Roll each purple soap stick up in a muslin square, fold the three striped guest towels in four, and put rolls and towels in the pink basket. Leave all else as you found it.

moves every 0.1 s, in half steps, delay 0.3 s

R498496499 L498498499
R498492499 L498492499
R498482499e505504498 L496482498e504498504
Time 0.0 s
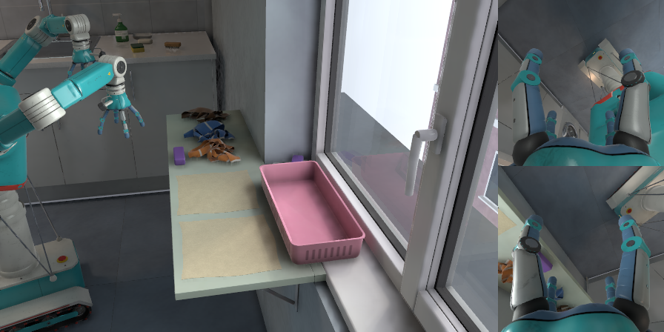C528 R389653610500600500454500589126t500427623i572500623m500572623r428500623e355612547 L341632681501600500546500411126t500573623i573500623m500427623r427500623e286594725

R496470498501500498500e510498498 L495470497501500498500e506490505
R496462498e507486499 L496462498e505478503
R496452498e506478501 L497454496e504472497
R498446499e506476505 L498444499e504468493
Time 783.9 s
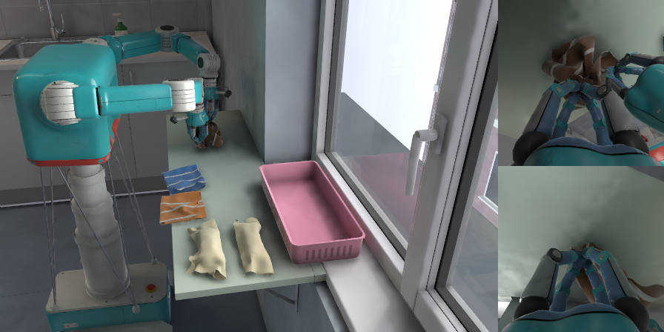C528 R451681642501600507534493594002t500492621i508500624m500507623r501500616e447610568 L459666663495599485534488407006t500507624i511500624m500489623r489500624e415603726

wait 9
Lt500476483
Lt500482487i472500480m500525482r527500479
L497496501t500501496i493500493m500506494r506500493
Lt500520499i515500498m500485499r485500498
Lt500523500i521500499m500480500r479500499
Lt500524501i525500501m500477501r475500501
Lt500511500i514500501m500486501r485500501
Lm500495500r495500500
hold
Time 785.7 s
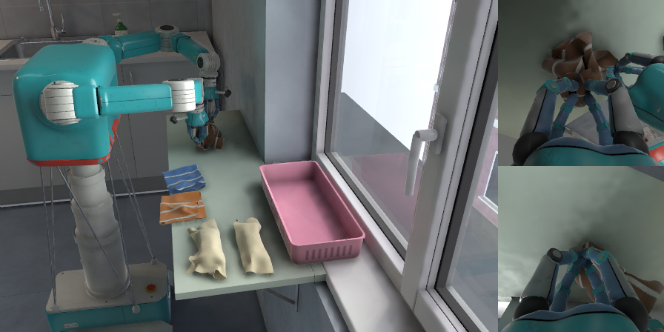C528 R451681642501600507534493594002t500492621i508500624m500507623r501500616e447610568 L459666664495599485534488407036t500525623i523500622m500476622r477500622e415603726

Rt500501502i494500501m500495501r493500507 L499496502i499500500m500501500r501500500
Ri495500499m500495500
Rt500502501m500495499r494500506 L499496502
Rt500506499r497500504 L498496504
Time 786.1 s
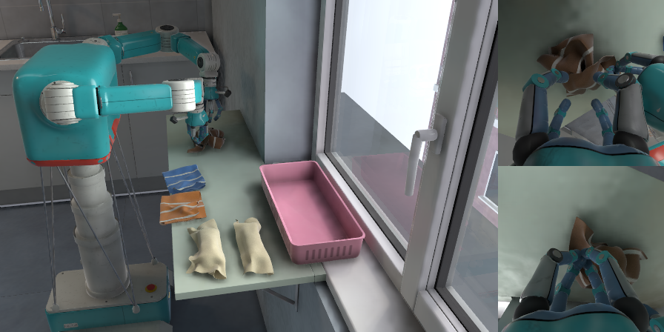C528 R451681642501600507534493594002t500492621i508500624m500507623r501500616e447610568 L459666664495599485534487407052t500532623i533500623m500467623r468500623e415603726

Rt500504497i491500495m500490495r496500502 L498494504
Rt500506497i489500495m500488494r499500501
hold
Ri489500495 Li499500500m500501500r501500500
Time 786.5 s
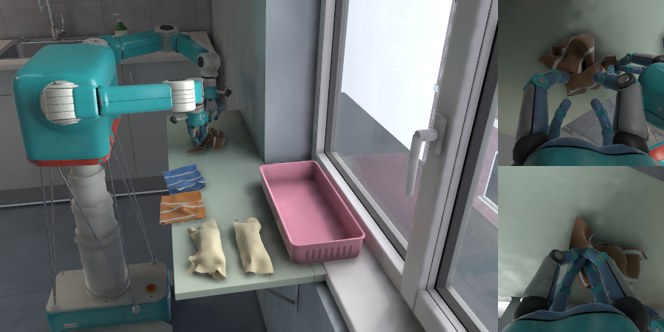C528 R451681642501600507534493594005t500491625i508500626m500509626r500500620e447610568 L459665664495599485534488407051t500532623i532500623m500468623r468500623e414603726

R496488498t500503498i493500496m500492495r496500502 L498490504t500496500i496500500m500504500r504500500
R496478496t500495499i504500497m500503497r486500503 L496482507503500499500
R492464494t500487499i514500498m500513498r478500504 L496472513505500498500i496500500m500504500r504500500
R488454492t500486499i516500498m500514498r476500504 L496464518505500498500t500496500i496500500m500504500r504500500
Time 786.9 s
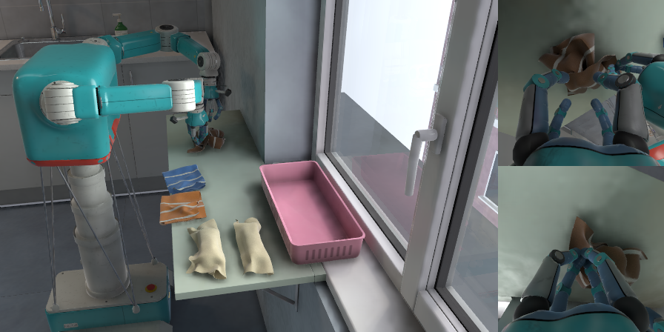C528 R451680642501600507534493594005t500491624i508500626m500509626r500500620e447610568 L459665665495599485534488407050t500532623i531500623m500469623r469500623e414602726

R489448490499500497500i514500500r484500502 L496458518505500498500i496500500m500504500r504500500
R490448488 L496458518505500498500t500496500m500504500r504500500
R491458491r497500500 L496466516505500498500t500499500m500502500r502500500
R494470495 L498474513t500493498i489500496m500511496r511500496
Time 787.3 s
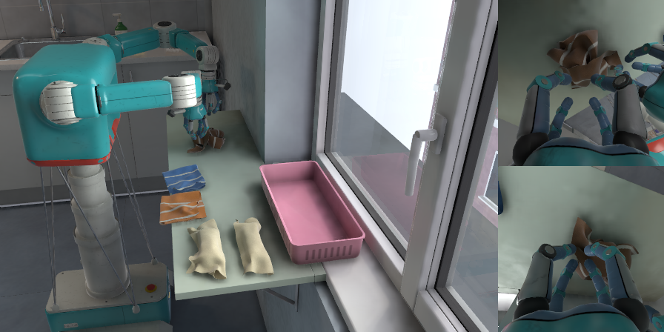C528 R449671640502600507534493594029t500478623i520500623m500520623r479500623e449604566 L458658668497599489534491407040t500527623i526500623m500474623r473500623e412598728

R495480497m500501500 L497484505t500500501i499500500m500500501r501500500
L496492503502500501500t500493498i489500496m500510496r510500496
Lt500502501i504500502m500496502r496500502
L500498500
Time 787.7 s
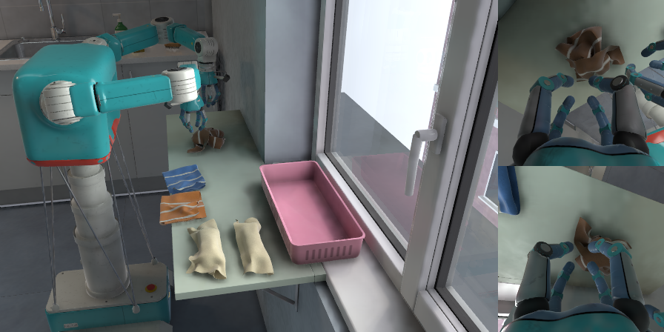C528 R448664639502600507534493594034t500476623i524500623m500523623r476500623e449601564 L458652671497600491534492406028t500522622i520500621m500480621r480500621e411595729

hold
R497504501 L498498499
R496512503498500499500
R496522503497498501500
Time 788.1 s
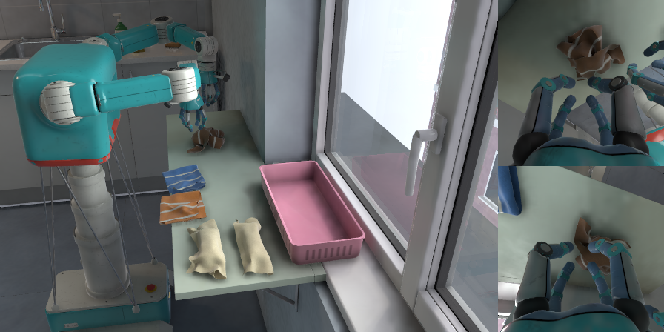C528 R448664639502600506534493594034t500476623i524500623m500524623r476500623e449600564 L458652671497600492534493406033t500523623i522500623m500478623r477500623e411595729

R494532504496498503500
R494536504496498503500
R494534504496496500500e494514513
R493534505496496500500e493514514
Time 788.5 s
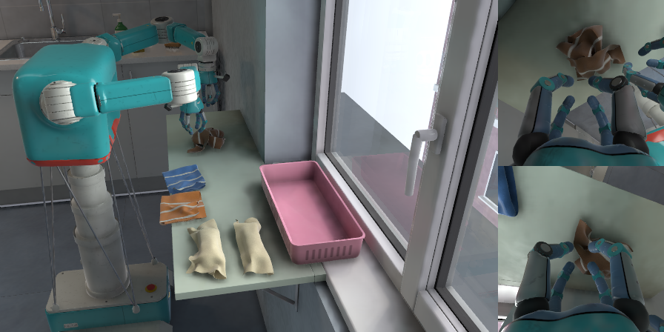C528 R447670640501600505533495594034t500476623i524500623m500524623r476500623e448604566 L458652671497600492534493406034t500524623i523500623m500477623r477500623e411595729

R493534505497496501500e493518519
R494536504497496501500e493522514
R496532503497498501500
R496534503
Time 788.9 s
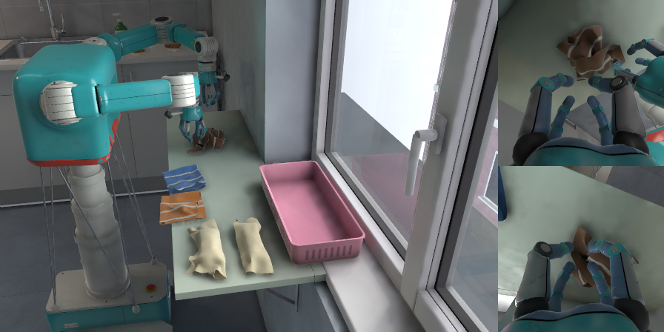C528 R446678641500600501531499595034t500476623i524500623m500524623r476500623e447608569 L458652671497600492534493406034t500524623i523500623m500477623r477500623e411595729

R498536504
R499530502
R499520502
R499508502
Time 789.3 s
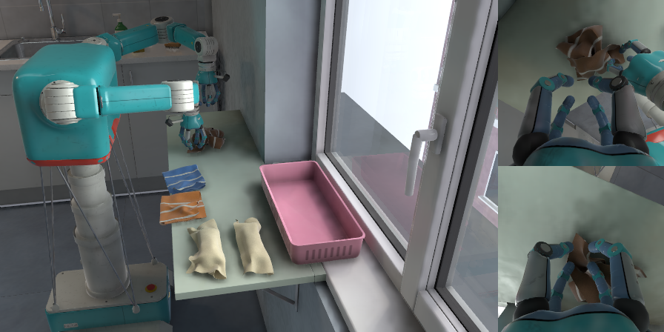C528 R446687641500600500530500595034t500476623i524500623m500524623r476500623e445613572 L458652671497600492534493406034t500524623i523500623m500477623r477500623e411595729

R498504499
Rm500502501
hold
Rt500501500i498500500r501500500
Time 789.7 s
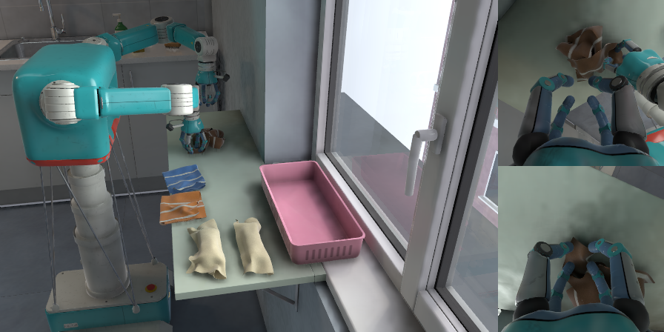C528 R446689642500600501530499595032t500476623i524500623m500522622r476500623e445615572 L458652671497600492534493406034t500524623i523500623m500477623r477500623e411595729

Rt500504500i495500500m500498501r505500500
hold
Rt500504500i495500500m500498501
Rt500504500i494500500m500498501r505500500
Rt500504500i494500500m500498501r505500500
Rt500505500i494500499m500498501
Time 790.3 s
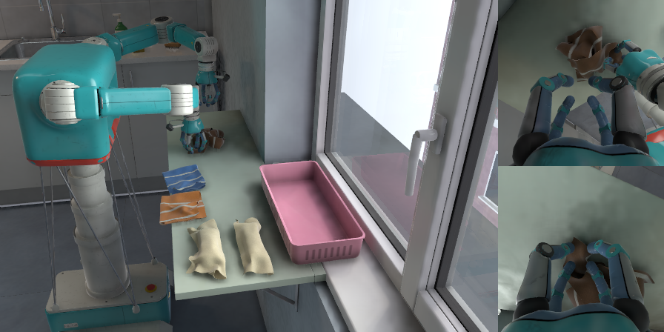C528 R446689642500600501530499595027t500479623i520500623m500520622r480500623e445615572 L458652671497600492534493406034t500524623i523500623m500477623r477500623e411595729

Rt500505500i494500499m500498501r505500500
Rt500505500i494500500m500498501r505500500
Rt500505500m500498501r505500500
Rt500505500i495500500m500498501r505500500
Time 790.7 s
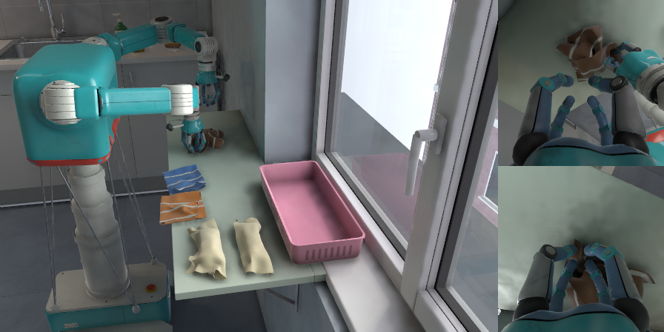C528 R446689642500600501530499595019t500484623i514500623m500517622r484500623e445615572 L458652671497600492534493406034t500524623i523500623m500477623r477500623e411595729

Rt500505500i493500499m500497501r505500500
Rt500505500i493500499m500497501r506500500
Rt500506499i492500499m500496500r507500499
Rt500502499i494500500m500495500r508500499
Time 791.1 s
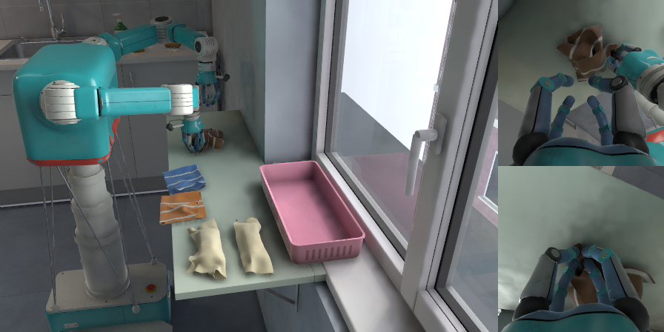C528 R446689642500600501530499595012t500489624i510500624m500515622r488500624e445615572 L458652671497600492534493406034t500524623i523500623m500477623r477500623e411595729

Ri497500498m500494500r503500499
Rr503500498
Rt500505498i492500496m500496498r507500497
Rt500515492i475500486m500482489r523500487
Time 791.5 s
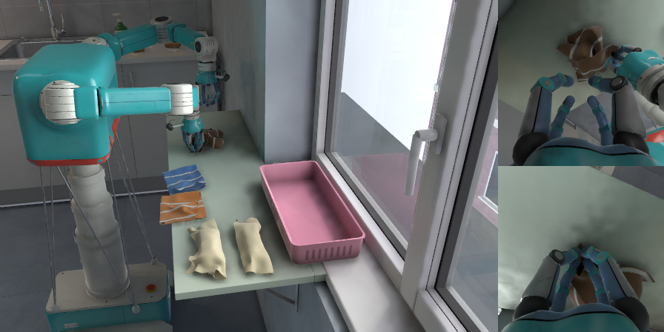C528 R446689642500600501530499595010t500489625i509500626m500513624r490500625e445614572 L458652671497600492534493406034t500524623i523500623m500477623r477500623e411595729

Rt500524483i463500472m500471477r535500473
Rt500529477i458500461m500465469r540500463
Rm500468471
Rt500528478i460500462
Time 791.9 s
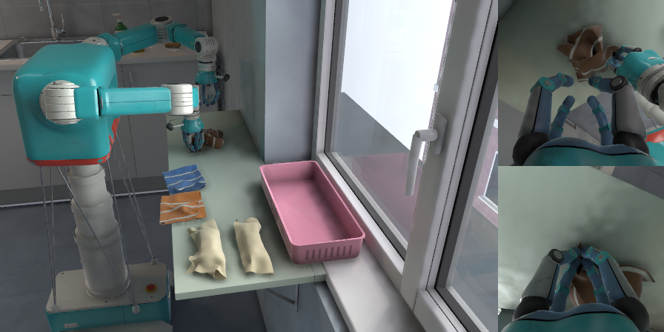C528 R446689642500600501530499595006t500490624i508500625m500509622r491500625e445614572 L458652671497600492534493406034t500524623i523500623m500477623r477500623e411595729

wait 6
R497504496
hold
hold
R497496496
R498486495
R500474496
R500464496
R498460495
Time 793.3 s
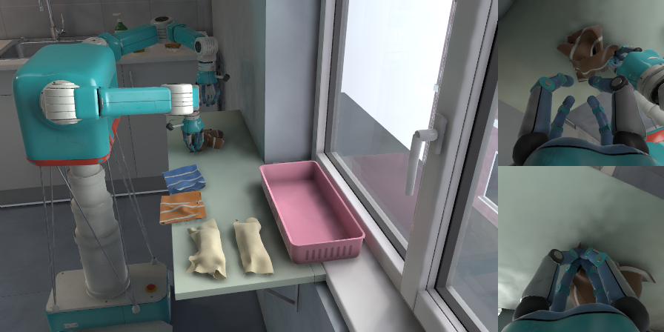C528 R446688642500600500530500595003t500491624i507500625m500507621r492500624e445614572 L458652671497600492534493406034t500524623i523500623m500477623r477500623e411595729

R498460495
R501460494
R501462494
R500462496
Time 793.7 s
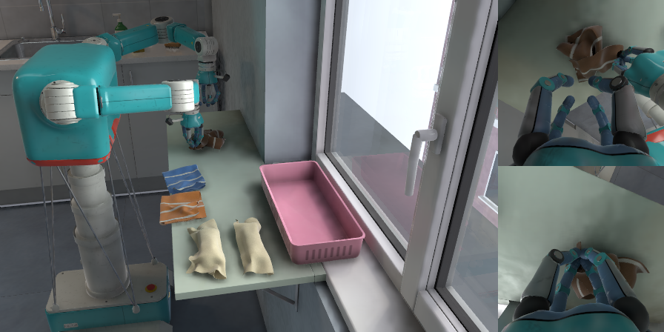C528 R446681641500600500530500595003t500491624i507500625m500507621r492500624e447609570 L458652671497600492534493406034t500524623i523500623m500477623r477500623e411595729

R500462496
R500470496e502478501
R499480497
R498488499
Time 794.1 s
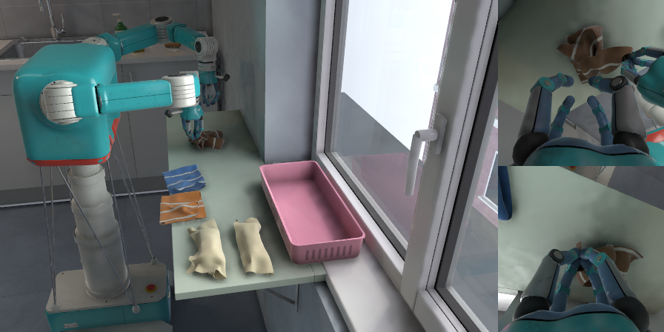C528 R446673639500600500530500595003t500491624i507500625m500507621r492500624e448605568 L458652671497600492534493406034t500524623i523500623m500477623r477500623e411595729

R498494499
hold
hold
R500486500 L498496504497494501500
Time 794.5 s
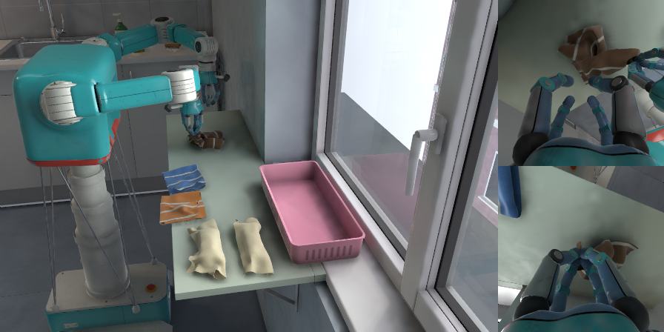C528 R446669639500600500530500595003t500491624i507500625m500507621r492500624e448603567 L458652671497600492534493406034t500524623i523500623m500477623r477500623e411595729

R501472498 L496492507496484503500
R502460496 L494490513496476504500
R502452496 L493490514494470504500
R504448497 L494490517493468505500
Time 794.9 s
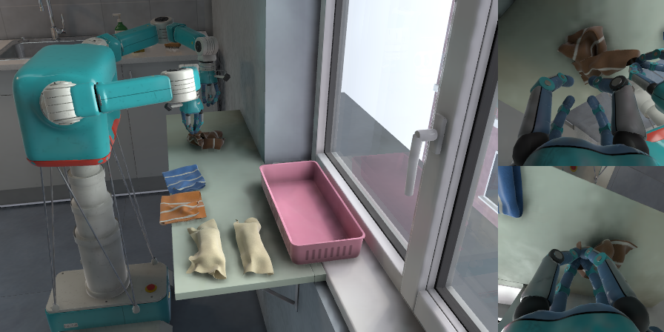C528 R447667639500600500530500595003t500491624i507500625m500507621r492500624e448601567 L458652672496599490540492408034t500524623i523500623m500477623r477500623e410595730

R504450496 L494490517493468505500
R504448497 L495490515493466505500
R504448497 L493488514493468505500
R504448497 L493488514493468505500
